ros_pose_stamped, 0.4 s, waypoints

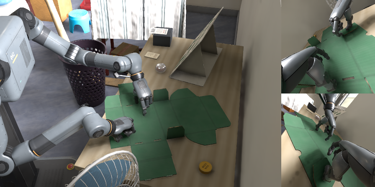R 523 -149 13, 19 14 -97, 76 60 23, 20, tips 16 22 106, 26 72 109, 6 44 75, -13 40 67. L 598 15 17, 1 -1 -100, -46 89 -2, 48, tips 16 -2 121, 28 -90 124, 6 -44 75, -13 -40 67. Base. Camera 566 -964 926, 2 76 -64, 100 -4 -2
right_pose: {position: {x: 0.5226, y: -0.1485, z: 0.0131}, orientation: {x: 0.435, y: 0.893, z: 0.105, w: 0.055}}
right_gripper: {position: 0.0195}
right_thumb: {thumb_x: 0.0158, thumb_y: 0.0217, thumb_z: 0.1061}
right_index: {index_x: 0.0263, index_y: 0.0719, index_z: 0.1086}
right_middle: {middle_x: 0.0056, middle_y: 0.0437, middle_z: 0.0751}
right_ring: {ring_x: -0.0131, ring_y: 0.0402, ring_z: 0.0669}
left_pose: {position: {x: 0.5977, y: 0.0146, z: 0.0170}, orientation: {x: -0.235, y: 0.972, z: -0.006, w: 0.006}}
left_gripper: {position: 0.0483}
left_thumb: {thumb_x: 0.0165, thumb_y: -0.0022, thumb_z: 0.1208}
left_index: {index_x: 0.0276, index_y: -0.0902, index_z: 0.1238}
left_middle: {middle_x: 0.0056, middle_y: -0.0437, middle_z: 0.0746}
left_ring: {ring_x: -0.0131, ring_y: -0.0405, ring_z: 0.0669}
base: {forward: 0.0000, left: 0.0000, turn_left: 0.000}

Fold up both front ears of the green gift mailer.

right_pose: {position: {x: 0.5261, y: -0.1633, z: 0.0511}, orientation: {x: 0.375, y: 0.920, z: 0.102, w: 0.045}}
right_gripper: {position: 0.0212}
right_thumb: {thumb_x: 0.0188, thumb_y: 0.0197, thumb_z: 0.1092}
right_index: {index_x: 0.0260, index_y: 0.0724, index_z: 0.1084}
right_middle: {middle_x: 0.0056, middle_y: 0.0436, middle_z: 0.0743}
right_ring: {ring_x: -0.0131, ring_y: 0.0402, ring_z: 0.0670}
left_pose: {position: {x: 0.5964, y: 0.0188, z: 0.0038}, orientation: {x: -0.237, y: 0.971, z: -0.003, w: 0.001}}
left_gripper: {position: 0.0501}
left_thumb: {thumb_x: 0.0194, thumb_y: 0.0018, thumb_z: 0.1208}
left_index: {index_x: 0.0276, index_y: -0.0855, index_z: 0.1236}
left_middle: {middle_x: 0.0056, middle_y: -0.0446, middle_z: 0.0748}
left_ring: {ring_x: -0.0131, ring_y: -0.0405, ring_z: 0.0670}
base: {forward: 0.0000, left: 0.0000, turn_left: 0.001}
